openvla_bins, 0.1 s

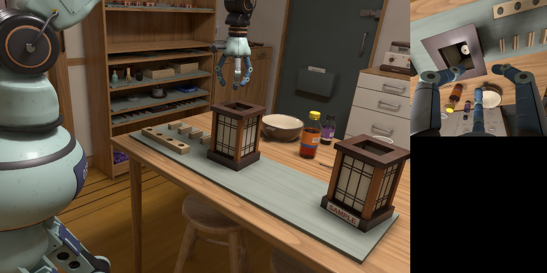R 95 -175 1083, -4 93 36, -4 -36 93, 56, tips 0 -36 146, 31 18 147, -31 18 147. Base. Camera 510, 6 -92 -38

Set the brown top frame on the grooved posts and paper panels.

121 122 119 128 128 128 100 128 128 128 128 128 128 128 128 128 128 128 128
